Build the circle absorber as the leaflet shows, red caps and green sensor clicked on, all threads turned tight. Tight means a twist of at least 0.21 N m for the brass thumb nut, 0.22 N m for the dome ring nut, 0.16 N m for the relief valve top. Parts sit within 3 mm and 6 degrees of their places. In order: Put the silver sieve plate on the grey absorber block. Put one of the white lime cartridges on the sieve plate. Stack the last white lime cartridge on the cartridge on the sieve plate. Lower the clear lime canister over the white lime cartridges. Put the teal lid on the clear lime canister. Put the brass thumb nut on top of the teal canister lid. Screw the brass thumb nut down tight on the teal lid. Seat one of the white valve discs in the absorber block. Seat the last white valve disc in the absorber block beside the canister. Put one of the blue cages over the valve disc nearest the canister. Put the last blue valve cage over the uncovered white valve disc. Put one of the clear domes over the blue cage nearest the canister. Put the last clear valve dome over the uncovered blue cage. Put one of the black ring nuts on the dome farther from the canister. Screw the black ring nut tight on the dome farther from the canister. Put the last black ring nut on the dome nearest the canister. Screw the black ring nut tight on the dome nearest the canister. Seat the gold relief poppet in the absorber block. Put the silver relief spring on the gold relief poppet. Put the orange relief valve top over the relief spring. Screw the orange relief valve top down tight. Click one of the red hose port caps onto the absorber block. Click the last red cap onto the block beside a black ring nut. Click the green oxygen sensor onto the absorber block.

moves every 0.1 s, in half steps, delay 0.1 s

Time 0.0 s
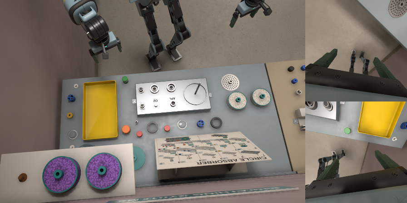C572 R440741380501600499412500453110e398680444 L602744428500600500412500453110e644701491

hold
R500494500e496504499 L500494500e501506496
R500482500e486508495 L500480500e502514491
R500466500499500499500e481500494 L500464500499500499500e501508490
R500452500e484490494 L500452500e497494492
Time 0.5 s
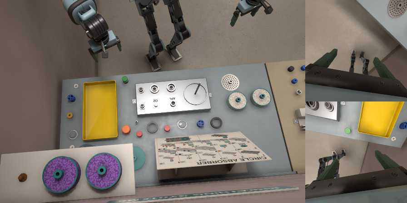C572 R440738380501600499412500453110e396681444 L602740428500600500412500453110e644702490

R499446501e487486494 L499446501e494486492
R500450500e490482493 L499450501500500500500e493482493
R500458500e491478495 L500456500e493476499
R500464500500500500500e491478495 L500462500e493474502
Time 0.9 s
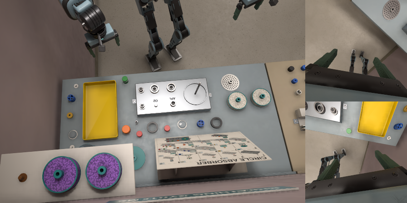C572 R440727380501600498412501453110e393678443 L601729428500600499412500453110e643699489

R500464500e491476495 L500464500e493472502
R500460500e493476493 L500462500e490472502
R500462500e492480491 L500464500e490474502
R501476499e492484488 L501476499e489480503
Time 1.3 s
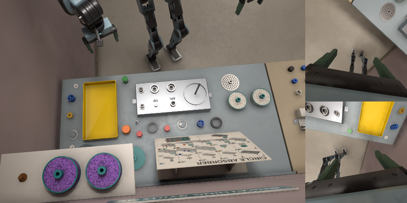C572 R440718380502600498412501453110e392672441 L602720428500600499412500453110e641693489

R501494499501500501500e495494488 L501496499501500501500e492494503
Re500502492 L501506499e497504500
hold
R500496500 L500496500
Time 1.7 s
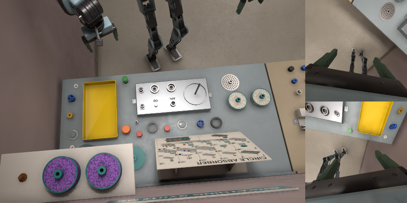C572 R440717380501600500412500453110e391671439 L602720428499600501412500453110e640691489

hold
hold
hold
R499502499
R497504497501502499500
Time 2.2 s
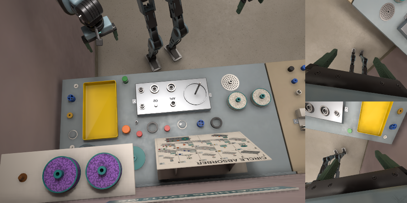C572 R440716380501600499412500453110e391671439 L602719428500600500412500453110e640691489

R496504499501504496500
R494508497501504496500
R493510496500504494500e493522499
R491514495501506493500e492524500
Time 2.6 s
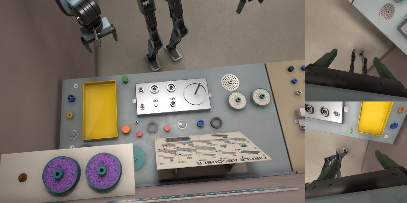C572 R439718380503600500411503455110e390673439 L602719428500600500412500453110e640691489

R491516495502506491500e492526500
R494520495504506493500e492528500
R497520495504506493500e494534495
R500524492504506490500e495536493
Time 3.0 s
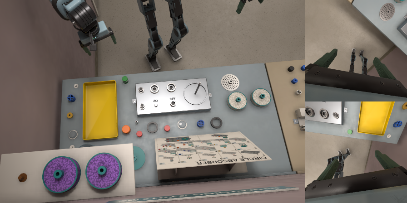C572 R438721378509600501409509459110e388679439 L602719428500600500412500453110e640691489

R504526490504506490500e498536490
R507528490504504490500e501538487
R512528487504502490500e503538484
R518528486505502491500e506534481
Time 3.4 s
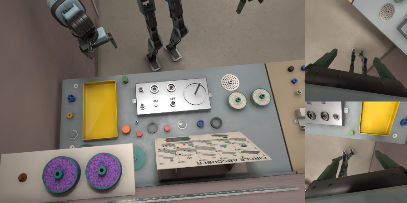C572 R438727376517599504409517463110e387687437 L602719428500600500412500453110e640691489

R523528486504502493500e509532475
R527526484504500493500e514530475
R532522483504498493500
R536520481504496496500
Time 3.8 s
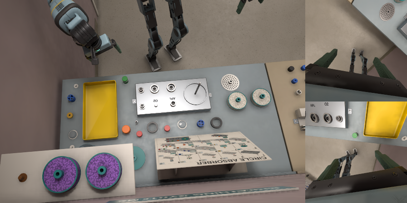C572 R443733373523597507410524464110e390694433 L602719428500600500412500453110e640691489

R539516481503496497500e522522466
R540514482501494499500e522506466
R540506482500494503500e525498466
R543504482500494503500e531502463
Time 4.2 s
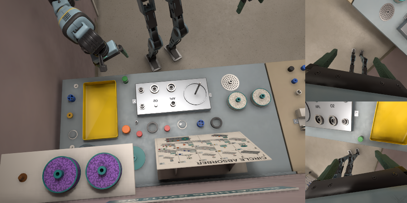C572 R451737369525596510412527462110e394699426 L602718428500600500412500453110e640690489

R543496479499494504500e531498466
R536498481499494507500e529488467
R530494481496494507500e528484472
R526488483495494509500e527484476
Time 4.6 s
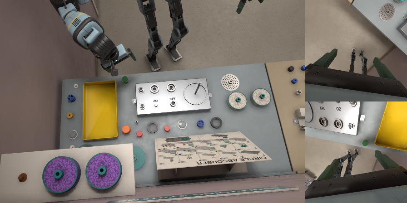C572 R460737365521597512413524458110e401698418 L602719428500600500412500453110e640691489

R523484483495496509500e526476477
R520488483496496510500e524476479
R516482482495496512500e526476480
R513478482493498510500e520472486
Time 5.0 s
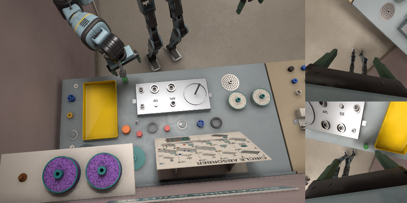C572 R465735361514599509413516454110e407693413 L602719428500600500412500453110e640691489

R509482487493500507500e518470489
R505484488495500509500e512478492
R505476486493498507500e514476494
R501486490495500509500e511482494
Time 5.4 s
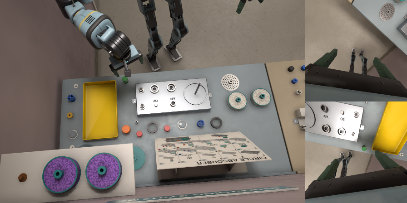C572 R467730357507600504412508452110e411687410 L602718428500600500412500453110e640691489

R504480490495500506500e510478498
R500492494497500506500e510486495
R500488494496500504500
R498496496 L500504500
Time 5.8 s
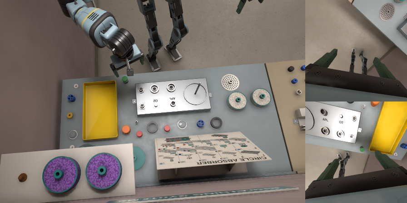C572 R468726356501600501412502452110e413683409 L602718428500600500412500453110e640690489

hold
hold
hold
B502500499
R500500500 B509500494
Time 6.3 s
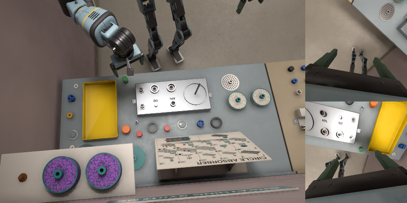C572 R468726355500600500412500452110e414683409 L602719428500600500412500453110e640691489

B519500487
B530500479
B540499473
B548498468
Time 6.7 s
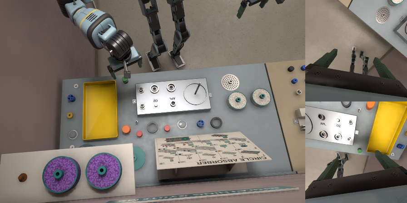C572 R465726351500600500410500455110e413683406 L602718418500600500410500456110e642691478

B555498463
B560498459
B564498457
B565498455
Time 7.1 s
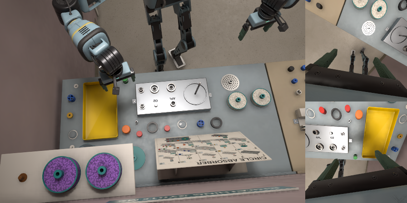C572 R457726335500600500406500466110e412683396 L600719387500600500406500466110e647691442

B565497455
B564497456
B560498459
B555498463
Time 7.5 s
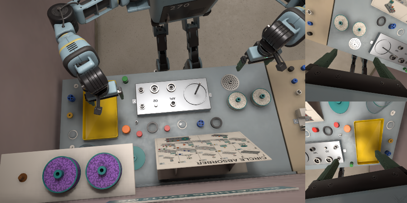C572 R445726317500600500402500479110e408683384 L594719349500600500402500479110e648691398

B548498467
B540499472
B531500479
B521500486
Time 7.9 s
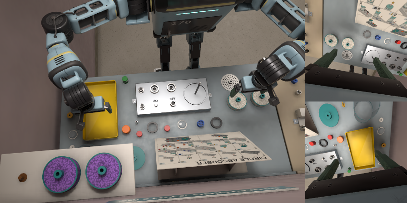C572 R433726305500600500401500489110e404683376 L585719321500600500401500490110e644691364

L502498504500500500500 B510500493
hold
hold
R500498503
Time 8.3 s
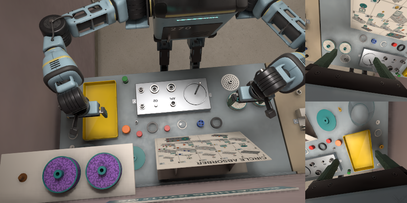C572 R430726302500600500400500492110e403683374 L583719314500600501400500492110e642691355

hold
hold
hold
hold
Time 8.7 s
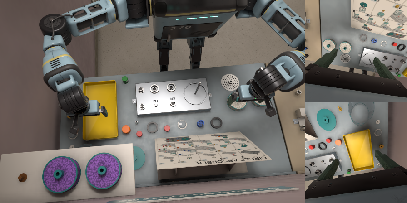C572 R431726303500600500400500492110e403683374 L583719315500600501400500492110e642691356

hold
hold
R500502497 L501502501500500500494
R496512486 L503516511500496500500e513498509
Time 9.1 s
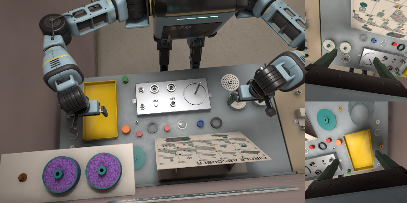C572 R431726303500600500400500492110e403683374 L583719315500600500400500492110e642691356

R491524471497500500500 L504532522497488500489e526492518
R484542448490500499500 L507546534491468498500e540488528
R478556432486500498500 L511556539487446496493e541498529
R476560425483500498500 L510552536486436495500e529506521
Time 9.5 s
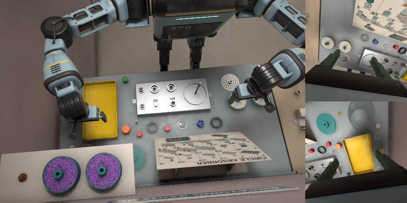C572 R429731296501600497400500492110e405684371 L584725319501600497402500480094e648689359

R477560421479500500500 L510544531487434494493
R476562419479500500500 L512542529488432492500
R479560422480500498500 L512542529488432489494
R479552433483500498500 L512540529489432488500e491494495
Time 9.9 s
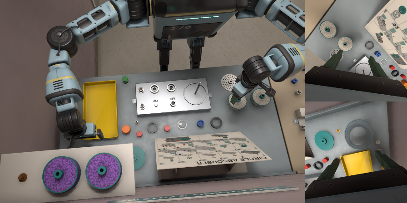C572 R423745279501599484400500492110e409689364 L586736327509599489423500436080e652691362

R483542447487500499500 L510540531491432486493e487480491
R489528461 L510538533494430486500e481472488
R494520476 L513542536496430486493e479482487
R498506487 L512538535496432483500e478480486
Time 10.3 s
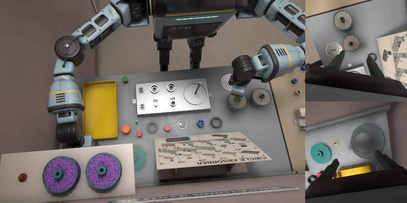C572 R420755267502597475400500492110e415694357 L589745334525596492466501406067e649688360

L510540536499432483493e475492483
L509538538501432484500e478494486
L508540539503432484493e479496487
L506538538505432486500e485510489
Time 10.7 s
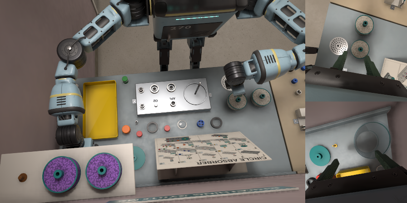C572 R419755266502597475400500492110e416695356 L591754342538592507517501402053e644686357

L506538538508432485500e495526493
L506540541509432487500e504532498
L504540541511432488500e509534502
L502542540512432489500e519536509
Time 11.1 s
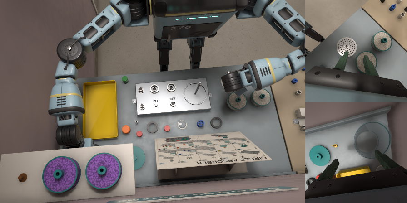C572 R419755266502597475400500492110e416695356 L593762351538587533564501423046e642690355

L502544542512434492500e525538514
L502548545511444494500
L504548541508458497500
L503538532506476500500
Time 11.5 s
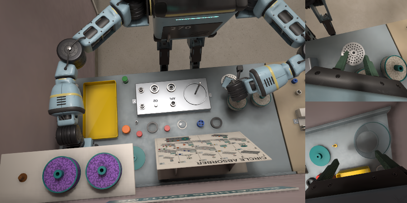C572 R419755266502597475400500492110e416695356 L593772360522580555593500463046e647698358

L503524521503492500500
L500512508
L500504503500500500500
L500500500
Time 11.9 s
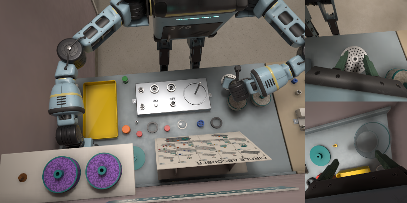C572 R419755266502597475400500492110e416695356 L594778365516579560596500473046e650703360

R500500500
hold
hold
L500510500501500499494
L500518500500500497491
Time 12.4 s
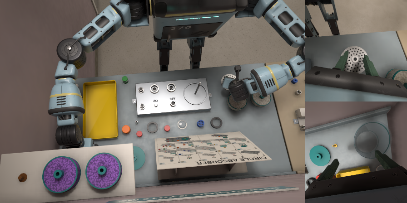C572 R419755266502597475400500492110e416695356 L594778365516579560596500473045e650703360

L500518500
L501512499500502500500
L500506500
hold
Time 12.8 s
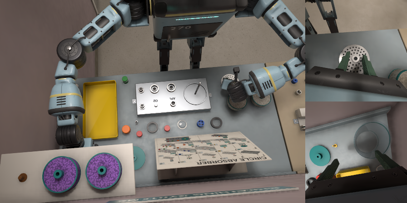C572 R419755266502597475400500492110e416695356 L594782365518578560596500472037e648704360

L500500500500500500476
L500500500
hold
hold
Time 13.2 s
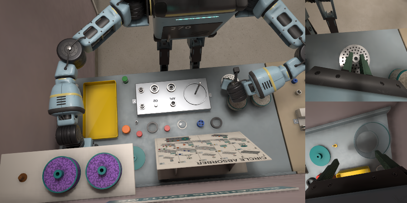C572 R419755266502597475400500492110e416695356 L594782365518578560596500472020e648705360

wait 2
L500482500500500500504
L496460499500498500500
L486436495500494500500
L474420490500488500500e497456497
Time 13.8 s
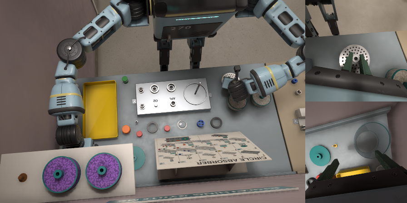C572 R419755266502597475400500492110e416695356 L593776365517578560596500474020e649703360

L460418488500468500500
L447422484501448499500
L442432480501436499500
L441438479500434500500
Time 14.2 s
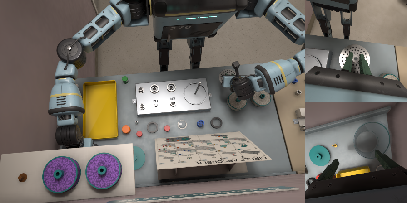C572 R419755266502597475400500492110e416695356 L583758362499578562600499503020e650694361

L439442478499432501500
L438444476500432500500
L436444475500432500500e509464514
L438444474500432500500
